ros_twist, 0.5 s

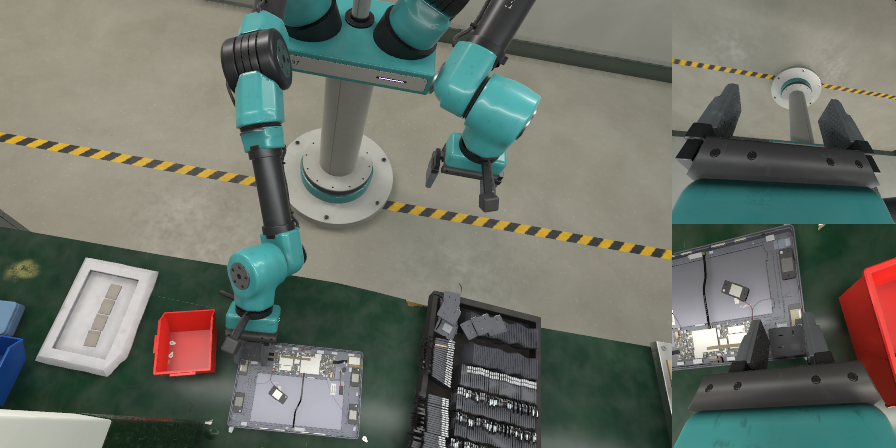R 960 -81 33, 66 5 -75, 7 -100 0, 41. L 621 249 252, 0 0 -100, 0 -100 0, 94. Camera 1073 35 874, -45 0 -89, -16 98 8

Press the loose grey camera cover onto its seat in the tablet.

right_twist: {linear: {x: 0.002, y: 0.000, z: -0.014}, angular: {x: 0.00, y: 0.00, z: 0.00}}
right_gripper: {position: 0.035}
left_twist: {linear: {x: 0.000, y: 0.000, z: 0.000}, angular: {x: 0.00, y: 0.00, z: 0.00}}
left_gripper: {position: 0.094}
